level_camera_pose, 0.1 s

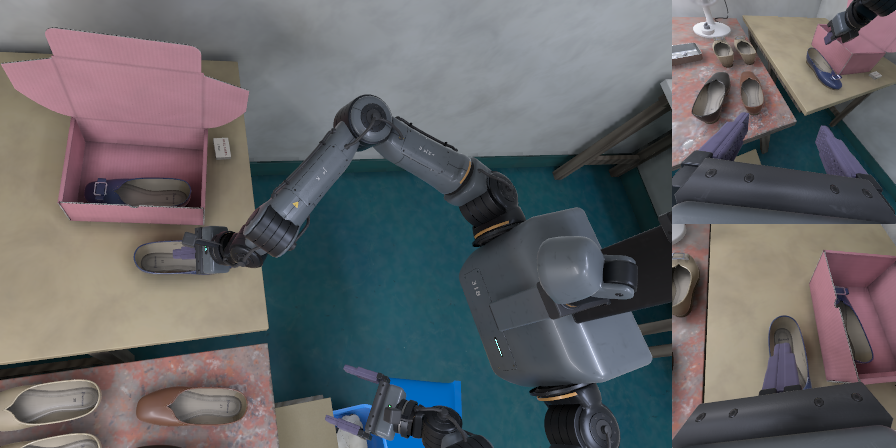R -69 1026 316, -66 74 10, -13 -24 96, 0. L 280 989 30, -78 54 31, 37 0 93, 94. Base. Camera 1173, 24 90 37, 97 -26 0
R483757329434574510487476596000 L570747258422554531537500593094 B500500500

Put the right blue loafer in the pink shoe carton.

R484759328434574510487476596040
